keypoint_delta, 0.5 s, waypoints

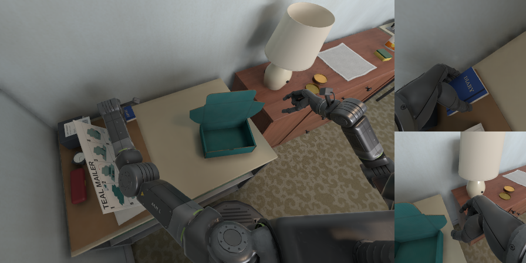R 394 587 474, -61 77 19, 29 0 96, 34, tips 15 13 124, 15 80 126, 6 44 74, -10 40 66, -22 39 59. L -348 750 514, -2 100 2, 45 3 -89, 80, tips 16 0 125, 21 -96 127, 4 -94 125, -13 -94 122, -28 -95 107. Base. Camera 1629, 3 87 50, 100 -4 0

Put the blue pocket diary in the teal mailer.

R500500500t500499500i499500499m500500500r500500500l501500500 L566394513472500510508498493t499465498i500513502m500513499r501506500l500500501 B500500500
